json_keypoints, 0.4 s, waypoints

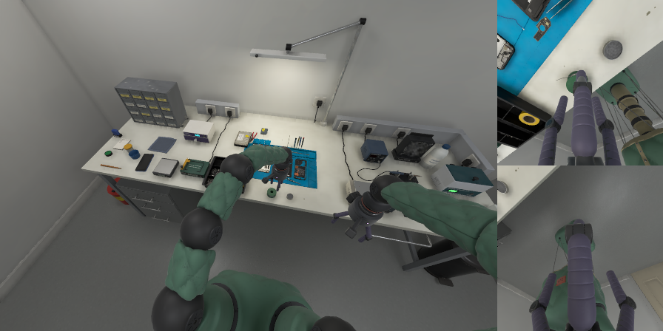R 378 -291 295, 0 0 -100, 0 -100 0, 102. L 642 -24 91, 0 0 -100, -30 -95 0, 50. Camera 51 14 956, 62 13 -77, 20 -98 0
{"right": {"points": [378.3, -291.1, 415.4, 378.0, -230.0, 295.4, 378.0, -351.9, 295.3]}, "left": {"points": [641.9, -24.7, 211.1, 631.4, -57.7, 91.0, 652.3, 9.0, 91.2]}}

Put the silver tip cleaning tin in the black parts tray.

{"right": {"points": [379.0, -290.9, 415.4, 378.8, -229.8, 295.5, 378.8, -351.8, 295.4]}, "left": {"points": [629.3, -109.1, 175.4, 618.3, -142.2, 55.3, 639.8, -75.6, 55.4]}}
